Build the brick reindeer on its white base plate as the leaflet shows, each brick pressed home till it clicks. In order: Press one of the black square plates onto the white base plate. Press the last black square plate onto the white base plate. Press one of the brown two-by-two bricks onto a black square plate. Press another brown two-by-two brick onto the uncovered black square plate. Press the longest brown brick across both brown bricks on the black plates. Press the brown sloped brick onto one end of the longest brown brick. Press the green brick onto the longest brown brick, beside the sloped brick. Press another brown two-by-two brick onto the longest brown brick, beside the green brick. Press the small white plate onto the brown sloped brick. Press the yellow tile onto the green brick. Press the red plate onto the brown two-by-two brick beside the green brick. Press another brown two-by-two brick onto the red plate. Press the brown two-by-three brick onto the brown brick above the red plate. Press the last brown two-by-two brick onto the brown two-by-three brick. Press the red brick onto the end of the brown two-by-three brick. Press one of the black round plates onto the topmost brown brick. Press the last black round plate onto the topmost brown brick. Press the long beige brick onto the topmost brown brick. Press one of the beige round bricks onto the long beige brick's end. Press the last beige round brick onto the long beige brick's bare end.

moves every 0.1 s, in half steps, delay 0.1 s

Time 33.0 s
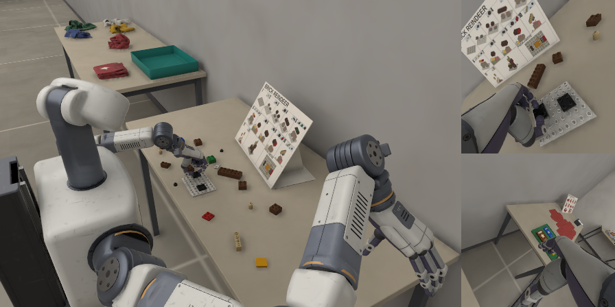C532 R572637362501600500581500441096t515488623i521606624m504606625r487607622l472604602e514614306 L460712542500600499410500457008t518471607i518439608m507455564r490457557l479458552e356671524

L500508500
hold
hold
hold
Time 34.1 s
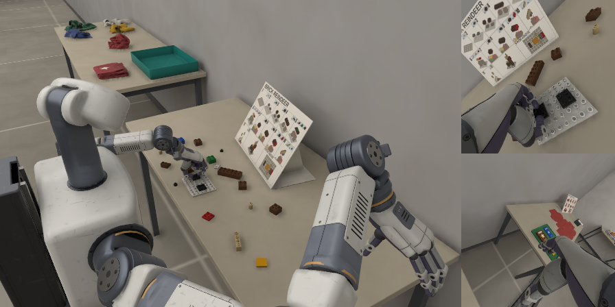C532 R572637362500600500581500441096t515488623i521606624m504606625r487607622l472604602e514614307 L459715543500600500409500458008t517470607i518439608m507455564r490457557l479458552e355672523

L500502500
L500506500
L500512500
L497518499
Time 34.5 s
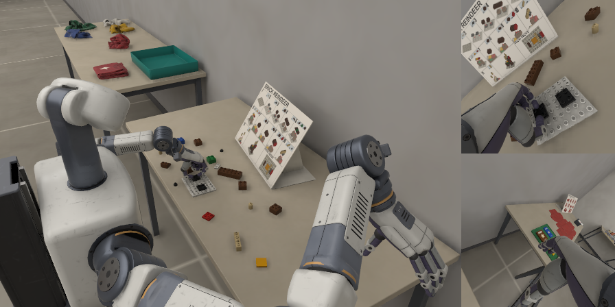C532 R572637362500600500581500441096t515488623i521606624m504606625r487607622l472604602e514614307 L460716543500600500409500458008t517470607i518439608m507455564r490457557l479458552e355672523

L497524499t500498498
L497528499t500497498i501506498
Lt500496498i501507498m500500499r500500499l500500499
Lt500495497i501508497
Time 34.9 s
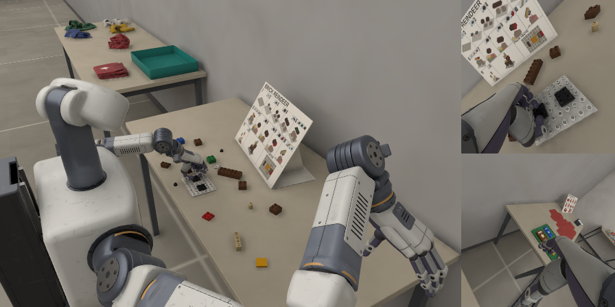C532 R571637362501600500581500441096t515488623i521606624m504606625r487607622l472604602e514614307 L460717543501600501409501458008t517470606i518438607m507455564r490457557l479458552e355673522

L497522499t500494497i501509497
Lt501494497i502510496
Li502510497
hold
Lt500495498i501508498
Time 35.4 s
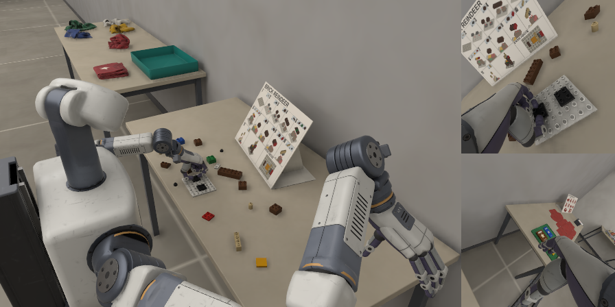C532 R571637362501600500581500441096t515488623i521606624m504606625r487607622l472604602e514614306 L459718543501600501409501458008t518470606i518438607m507455563r490457556l478458551e355674522

L500512500t500498499i500503499
L500502500t500501500i500499500
L500498500t500504500i500497500
L500496500t499506500i499495500
L500488500t499511501i498487501m500501505r500501502l500502504
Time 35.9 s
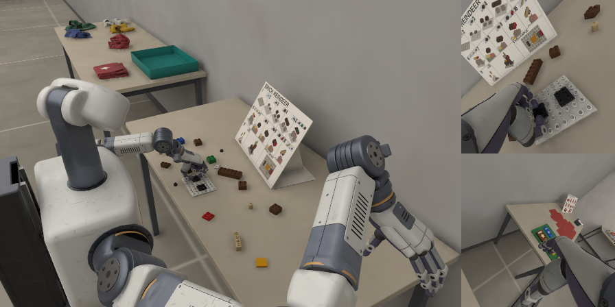C532 R572637362500600500581500441096t515488623i521606624m504606625r487607622l472604602e514614306 L459717543500600500409500458009t517471606i518437607m507455563r490457556l478458551e355673523

L499480503t499508500i498490500m500500506r500502506l500501503
L493470514500494500500i499493500m500500506r500501504l501502506
L486464528500486500500m500500506r500501503
L477468547500476500500r500500502l500500503
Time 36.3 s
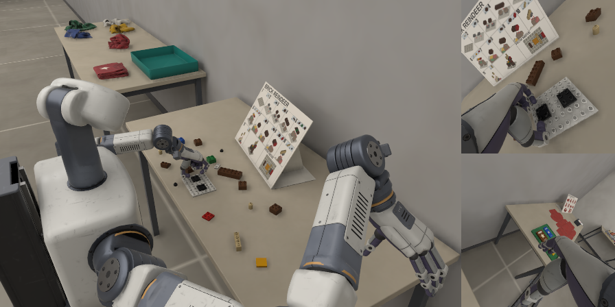C532 R572637362500600500581500441096t515488623i521606624m504606625r487607622l472604602e514614306 L459714544500600500410500457025t516481606i516426607m507455569r490459561l478460555e355672523

L471478559500470500500m500501504l500500502
L470492561500470500500r500500502l500500502
L474502555500474500500r500500502
L483516536500484500500
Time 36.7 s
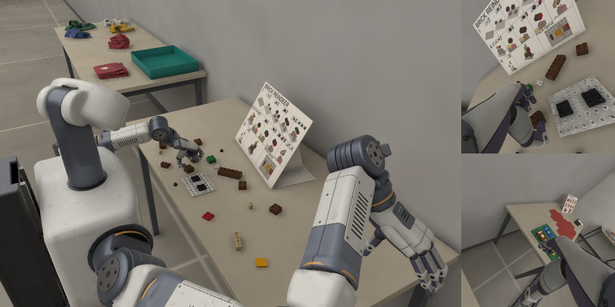C532 R572637362500600500581500441096t515488623i521606624m504606625r487607622l472604602e514614306 L454709555500600500420500440025t516481606i516425607m507456574r490459563l478461558e354673522

L491522519r500500502
L497520508
L499512503
L500506500r500501501
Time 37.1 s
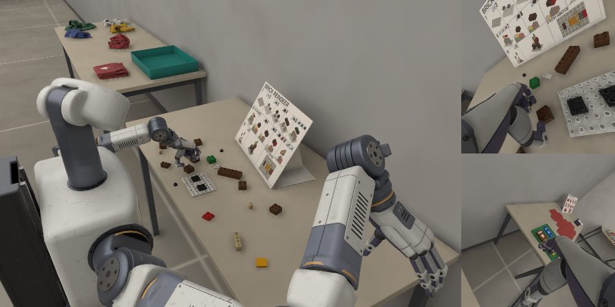C532 R572637362500600500581500441096t515488623i521606624m504606625r487607622l472604602e514614306 L451712560500600500424500435025t516481606i516425607m507456574r490459565l479461559e353674521

hold
hold
hold
L500510500t501496500i501505500
L499518498500498500500e497498499
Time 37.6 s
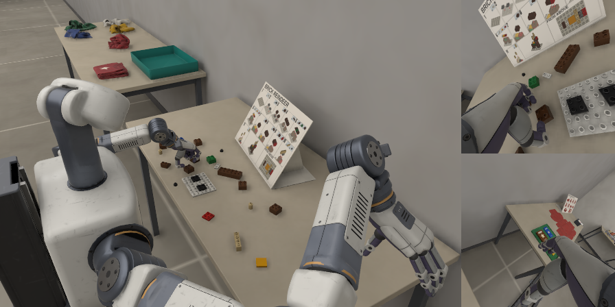C532 R572637362500600500581500441096t515488623i521606624m504606625r487607622l472604602e514614306 L451713560500600500424500435025t516481606i516425607m507456574r490460566l479461559e353675521

L499516498e497500499
Lt500498500i500505500
hold
Lt499504500i500505500
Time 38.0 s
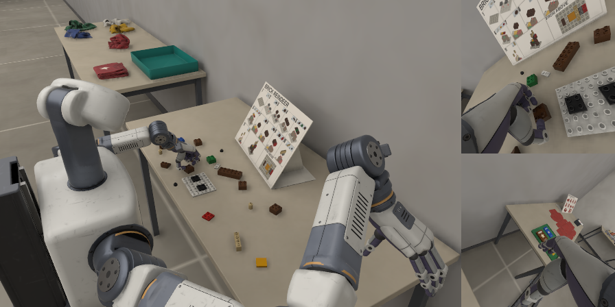C532 R572637362500600500581500441096t515488623i521606624m504606625r487607622l472604602e514614307 L451716560500600500425500434018t517477606i517431607m507456574r490460566l479461559e353675520

Li500505500
Li501505500
Li501505500
Li500505500
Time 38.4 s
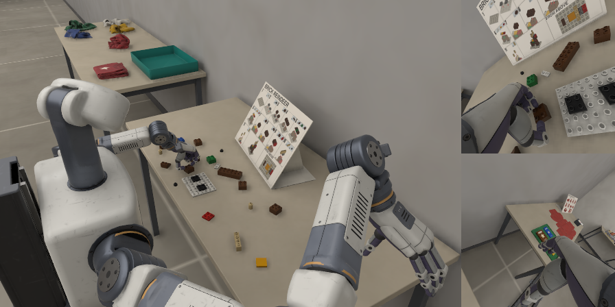C532 R572637362500600500581500441096t515488623i521606624m504606625r487607622l472604602e514614307 L451715560500600500425500434019t516481606i518437607m507456574r490460566l479461559e353675520

Li500505500
Li500505500
Li500505500
Li500505500
